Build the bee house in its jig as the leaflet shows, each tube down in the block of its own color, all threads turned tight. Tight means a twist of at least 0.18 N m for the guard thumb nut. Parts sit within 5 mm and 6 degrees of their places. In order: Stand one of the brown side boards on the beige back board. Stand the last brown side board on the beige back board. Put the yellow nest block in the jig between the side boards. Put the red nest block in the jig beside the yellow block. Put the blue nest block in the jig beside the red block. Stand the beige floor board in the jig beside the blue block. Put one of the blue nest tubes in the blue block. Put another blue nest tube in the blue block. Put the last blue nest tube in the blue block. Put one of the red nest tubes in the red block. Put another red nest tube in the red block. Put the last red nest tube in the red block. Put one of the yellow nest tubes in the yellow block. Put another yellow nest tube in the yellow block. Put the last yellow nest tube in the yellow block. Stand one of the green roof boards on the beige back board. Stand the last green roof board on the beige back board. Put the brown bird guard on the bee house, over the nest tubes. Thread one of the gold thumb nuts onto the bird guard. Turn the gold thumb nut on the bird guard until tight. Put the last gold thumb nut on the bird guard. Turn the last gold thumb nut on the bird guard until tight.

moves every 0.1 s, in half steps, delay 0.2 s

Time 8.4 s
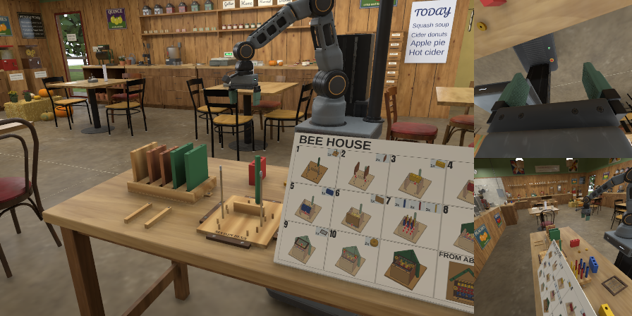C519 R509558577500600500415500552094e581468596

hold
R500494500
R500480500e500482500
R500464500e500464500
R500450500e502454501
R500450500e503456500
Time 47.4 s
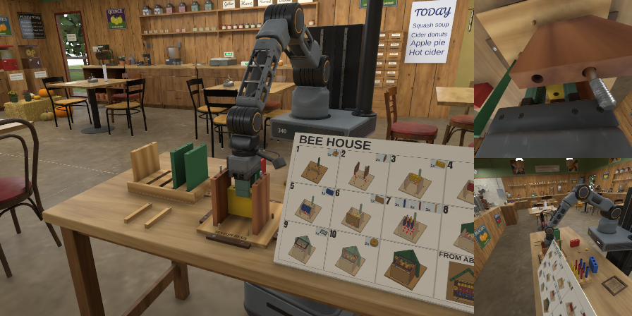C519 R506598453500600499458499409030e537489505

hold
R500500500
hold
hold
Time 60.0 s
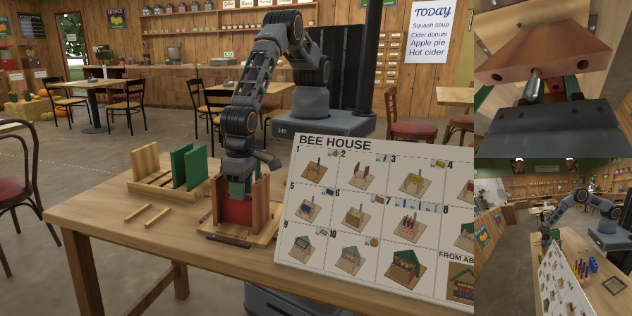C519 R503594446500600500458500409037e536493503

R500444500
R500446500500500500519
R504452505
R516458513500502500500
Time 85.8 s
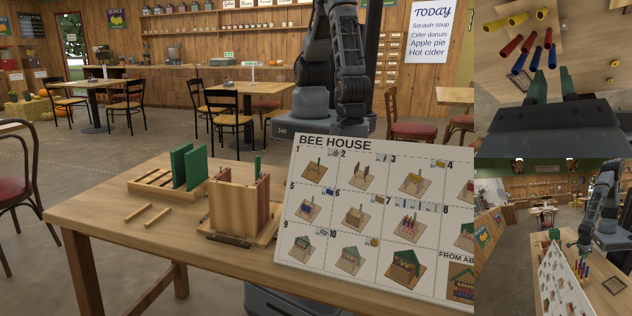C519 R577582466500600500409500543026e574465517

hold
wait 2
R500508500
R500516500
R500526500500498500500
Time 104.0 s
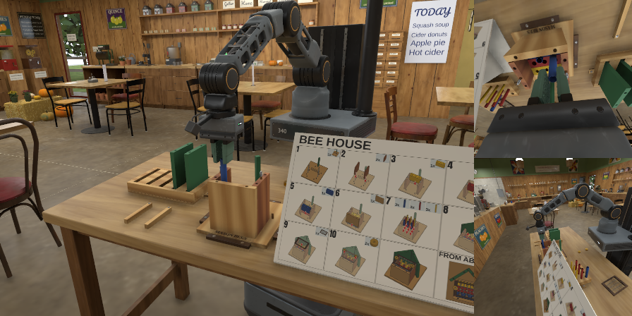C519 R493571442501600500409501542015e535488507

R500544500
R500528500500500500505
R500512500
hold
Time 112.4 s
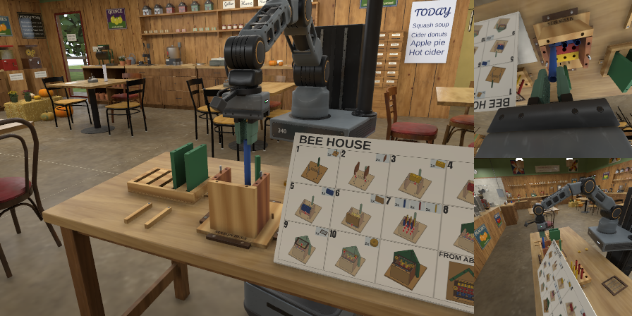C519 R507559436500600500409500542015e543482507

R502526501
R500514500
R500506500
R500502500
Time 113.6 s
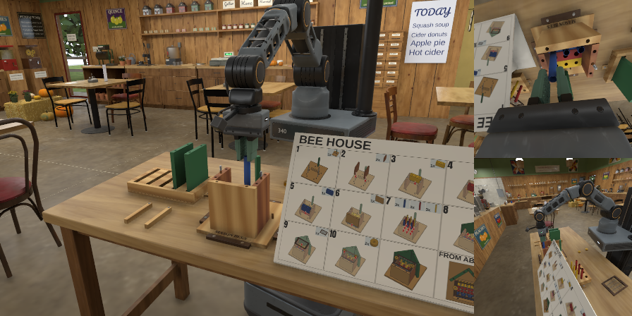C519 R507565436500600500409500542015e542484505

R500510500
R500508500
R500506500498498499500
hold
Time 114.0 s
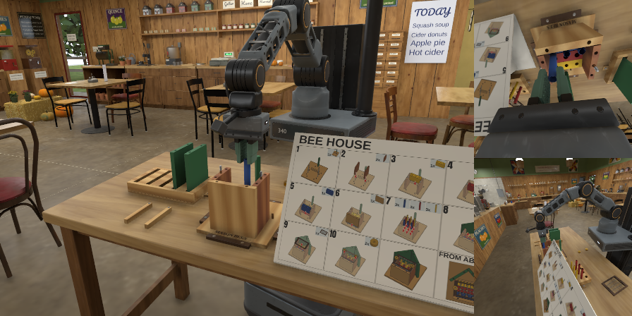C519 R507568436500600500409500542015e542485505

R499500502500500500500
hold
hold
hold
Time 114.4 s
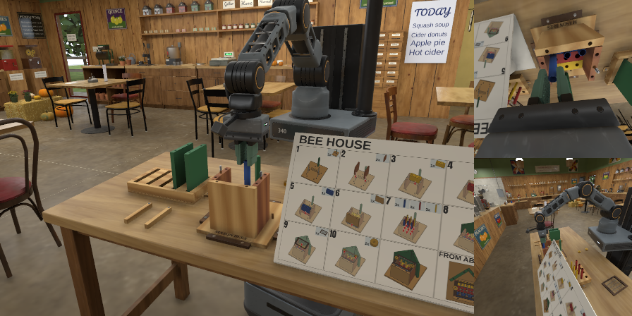C519 R507568436500600500409501542015e542485505

R500508500
R500518500
R500534500
R500544500
R500544500
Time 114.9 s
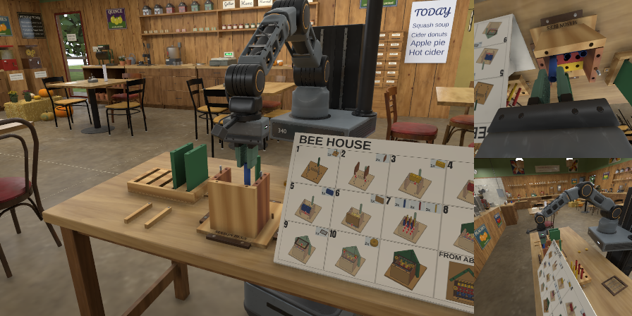C519 R507570436500600500409501542015e542486504

R500534500
R500524500
R500516500500500500505
hold
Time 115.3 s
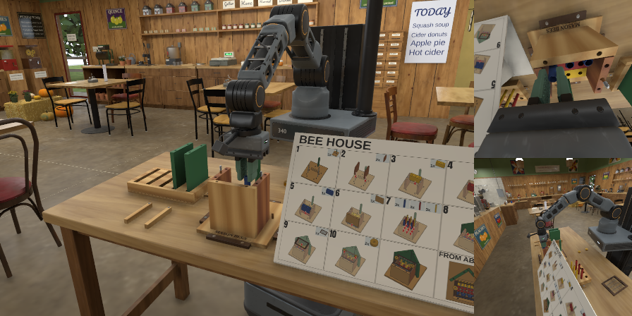C519 R507579436500600500409501542015e540490502

R500502500
hold
hold
hold
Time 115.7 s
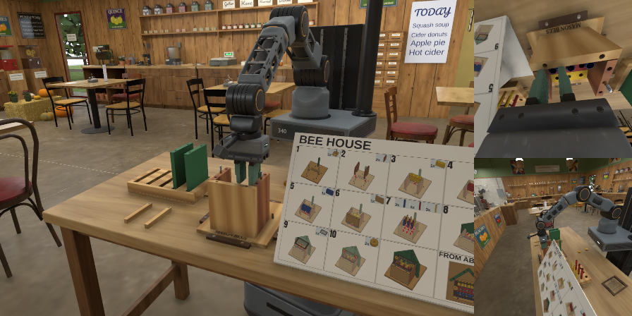C519 R507580435500600500409500542020e540491502

R500488500
R500472500500500500503
R503444504
R509424509
R521412521
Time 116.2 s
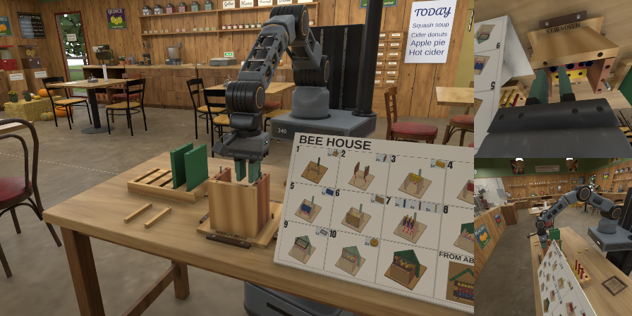C519 R507578435500600500409500542020e541489502

R532418536
R550448555
R562480569
R572508572
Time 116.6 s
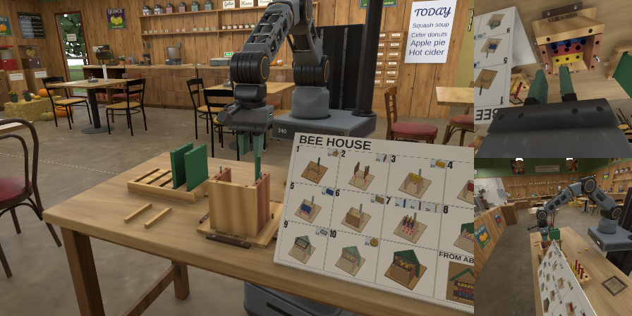C519 R512560441500600499409500542023e547474512

R576524570
R583534560
R588536547
R596536528
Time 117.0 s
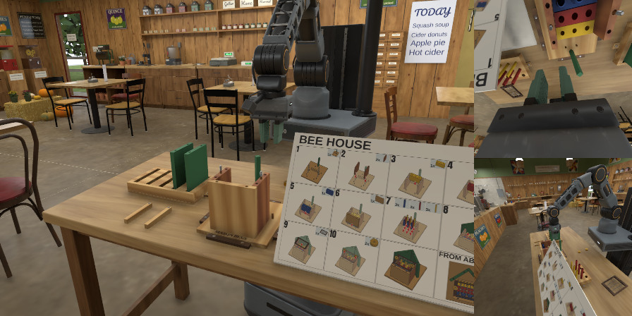C519 R527562456500600500409500542023e555464521

R599536511
R600536496
R600534485
R593534481
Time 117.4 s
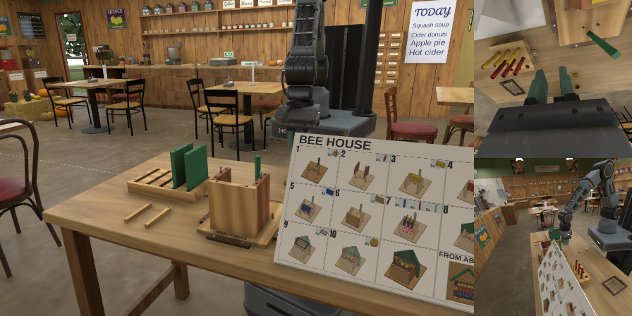C519 R545569461500600500409500542023e560463521

R582532479
R564530483
R548524488
R529520493
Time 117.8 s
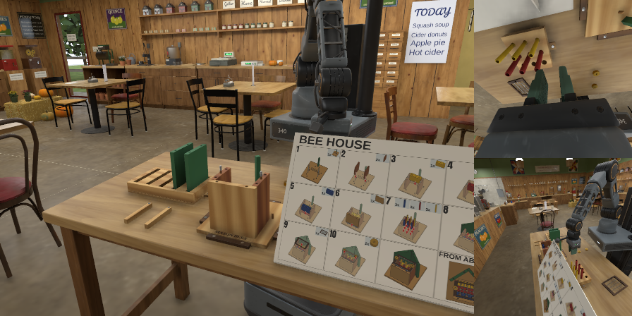C519 R566577457500600500409500542023e569467514

R516516495
R506512497
R503508499
hold
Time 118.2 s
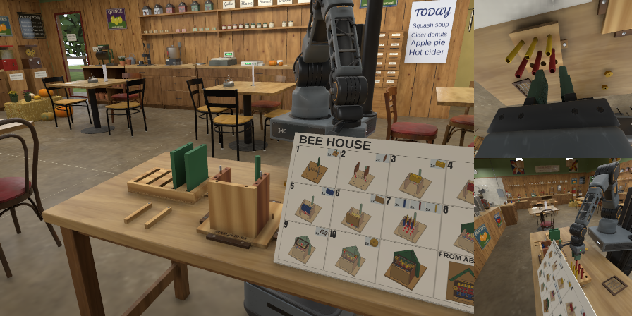C519 R571581455500600500409500542023e571469512

hold
hold
R498508499
R498516499
R500528500
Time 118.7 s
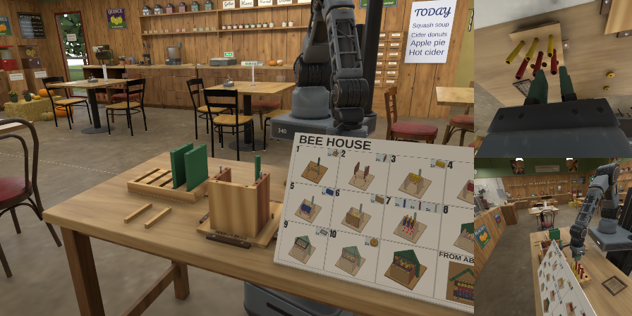C519 R572582455500600500409500542023e571470511

R500532500
R500528500
R498516499
R499508502
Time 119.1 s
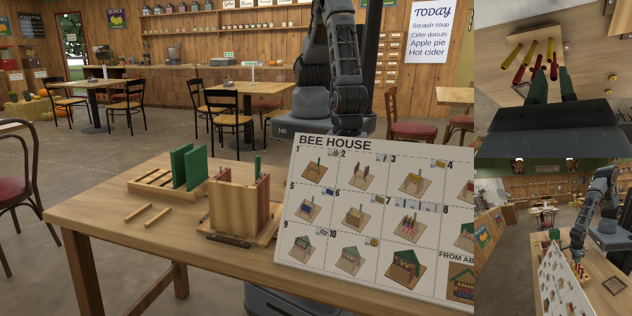C519 R572588455500600500409500542023e572473508

hold
R500500500
R501498498500500500487
hold
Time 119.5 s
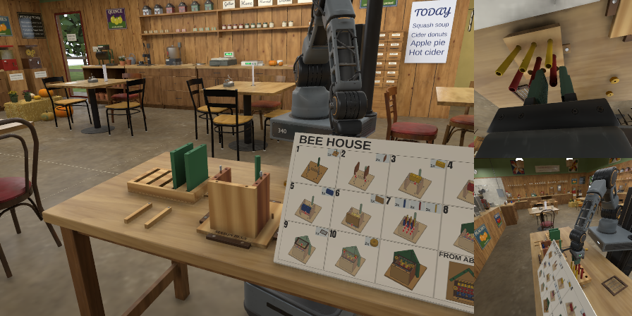C519 R572589455500600500409500542023e571473507

R500500500
hold
hold
hold
hold
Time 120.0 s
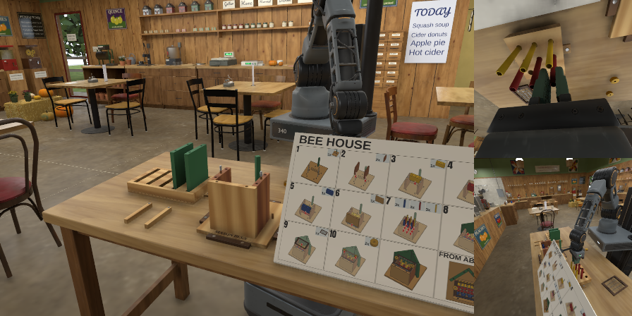C519 R572589455500600500409500542012e571473507

hold
R500486500
R500472500
R500456500
R497448501
R492438502500494500500
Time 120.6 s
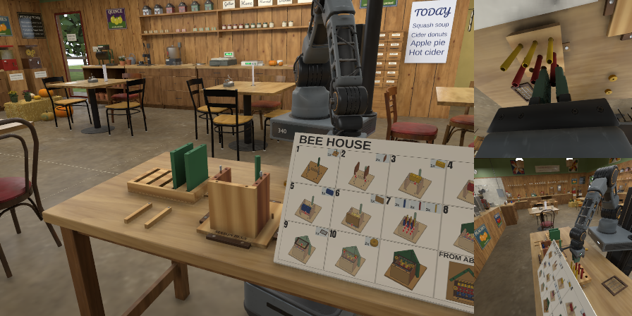C519 R572584455500600500409500542012e571470510

R481436505500488500500
R459444507500476500500
R442456509500466500500
R432470511500462500500
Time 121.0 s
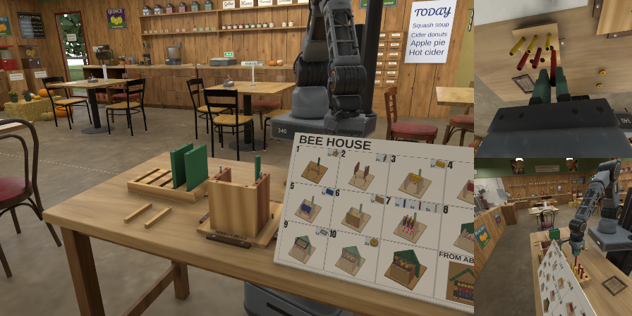C519 R569573456500600499407501536012e571466516

R431478512500460500500
R432486511502460501500
R432490511502460501500
R433492509500460500500
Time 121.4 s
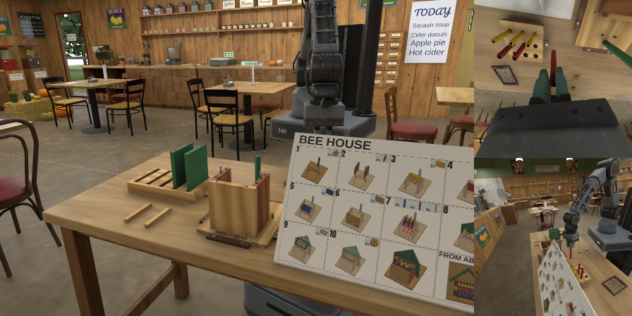C519 R554566458501600500400501506012e564462522

R433490506500460500500
R433490502500460500500
R432492499500460500500
R434492495499460502500
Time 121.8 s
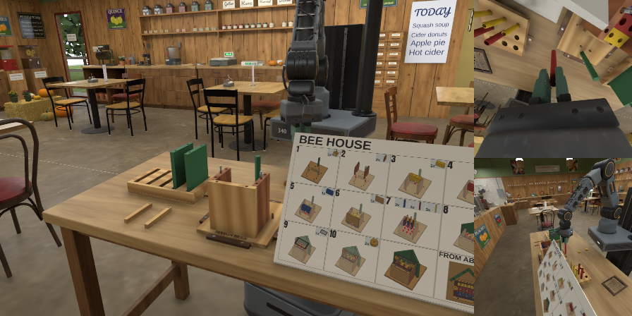C519 R540564460501600500403501477012e559462523

R436490492499460502500
R435490489500458500500
R434492486500460500500
R435492482499460502500
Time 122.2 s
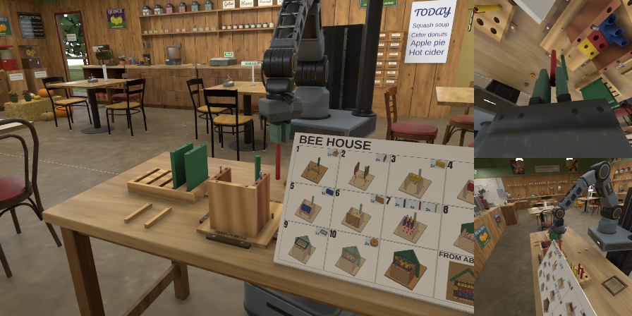C519 R526562458501600500414501450012e553464521

R435492480499460502500
R435492477500460500500
R435496477500460500500
R436502476500460500500
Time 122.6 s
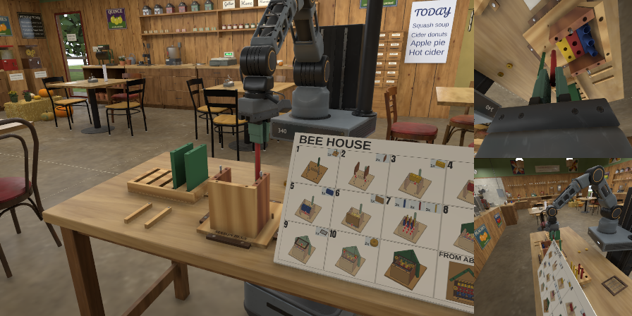C519 R512560454501600500431501427012e547469518

R441510479499462502500
R451518482499470502500
R466524488500478500500
R482524492500488500500
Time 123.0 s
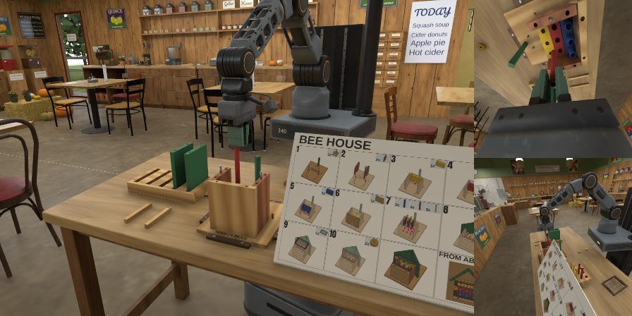C519 R500562450501600500453500412012e540476514

R490520497
R497514498499498502500
R500508500
hold
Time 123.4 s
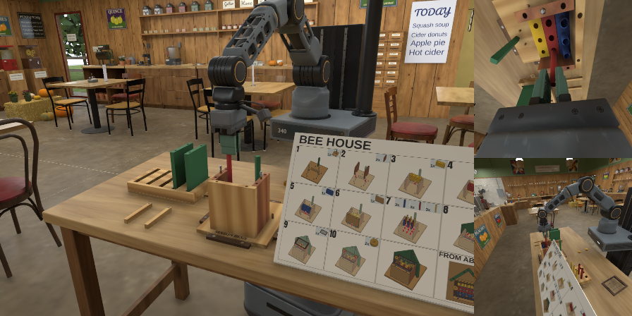C519 R497566449501600500458500409012e538479512

R500500500
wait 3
R500502500
R500504500
R500508500
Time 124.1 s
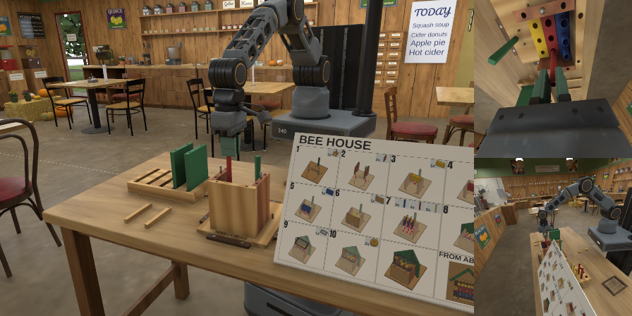C519 R497567449500600500458500409012e538479512

R500510500
R500510500
R500508500
R500506500
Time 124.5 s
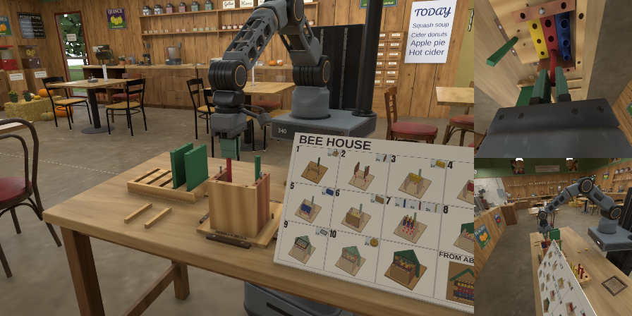C519 R497569449500600500458500409012e538480511

R500504500
hold
hold
R500512500
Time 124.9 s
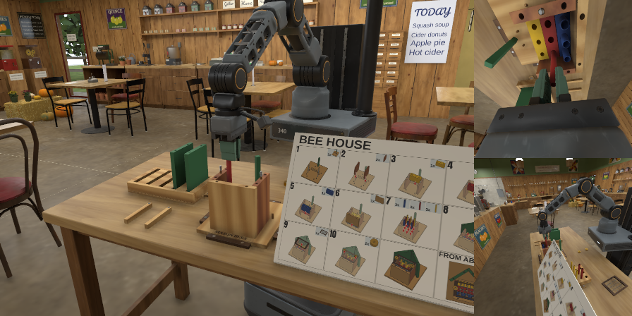C519 R497570449500600500458500409012e537480511

R500528500
R500548500
R500560500
R500562500
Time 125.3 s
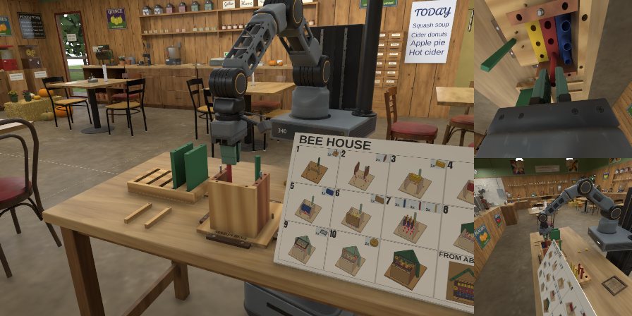C519 R497575449500600500458500409012e537483510

R500552500
R500536500
R500522500500500500505
R500510500
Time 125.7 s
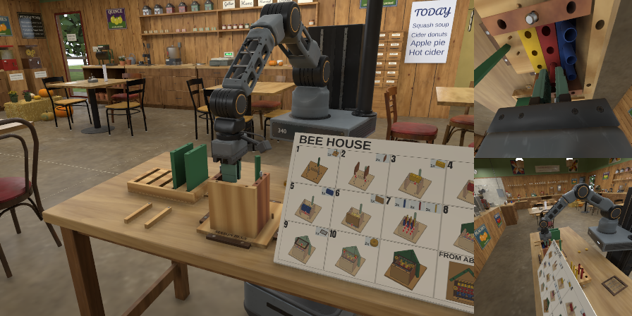C519 R497585449500600500458500409012e535487507

hold
hold
hold
R500500500
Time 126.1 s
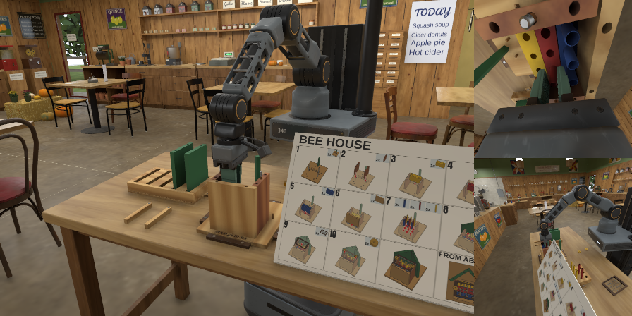C519 R497587449500600500458500409017e534489506

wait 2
R500486500
R500472500
R500456500
R505448503500500500506
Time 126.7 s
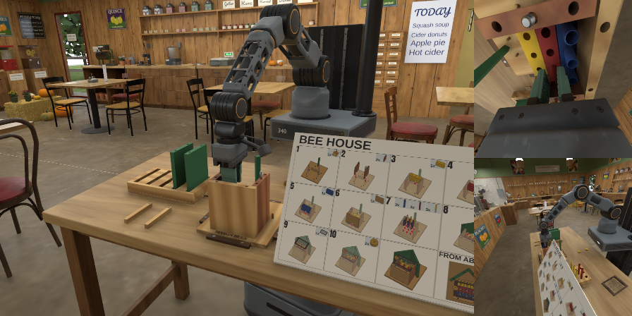C519 R497585449500600500458500409017e535487507

R526442507
R553446516
R580464524
R601484529
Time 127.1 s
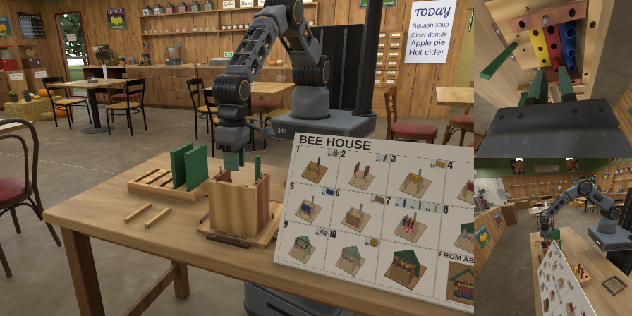C519 R501575450500600500458500409023e537482510

R611500532
R612506528
R611510523
R611512514
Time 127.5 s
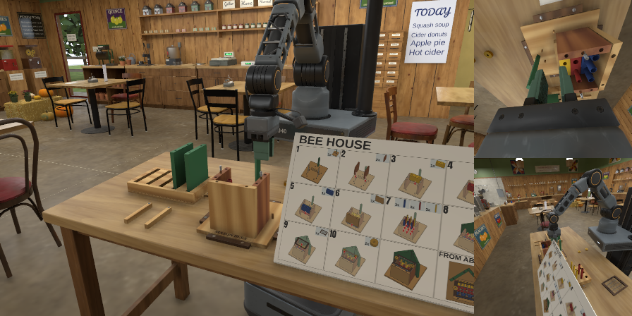C519 R525572456500600500458500409023e551469516

R615512507
R614510501
R614510492
R611512486
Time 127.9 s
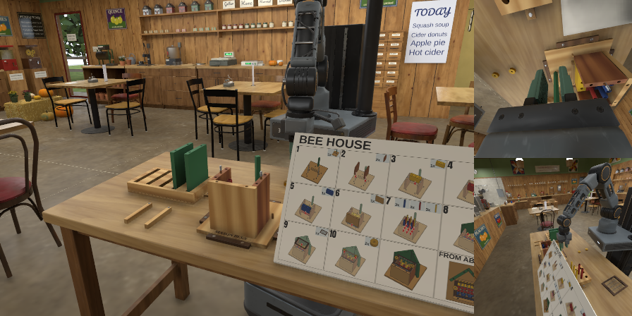C519 R548575458500600500458500409023e561466517

R608514482
R599514482
R580514483
R562516487
